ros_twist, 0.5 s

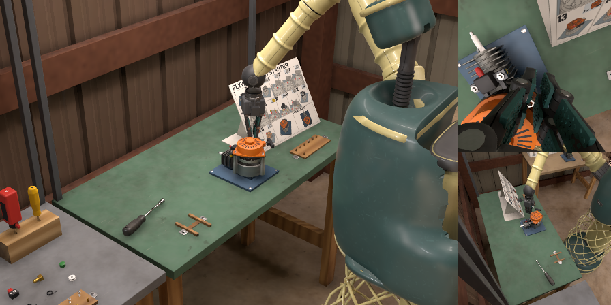R 703 -255 141, -1 0 -100, -70 -71 0, 9. Base. Camera -509 1472 1279, 53 -69 -50, -79 -61 0

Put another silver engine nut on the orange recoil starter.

twist: {linear: {x: 0.000, y: -0.001, z: -0.013}, angular: {x: 0.00, y: 0.00, z: 0.00}}
gripper: {position: 0.000}
cmd_vel: {linear: {x: 0.000, y: 0.000}, angular: {z: 0.000}}
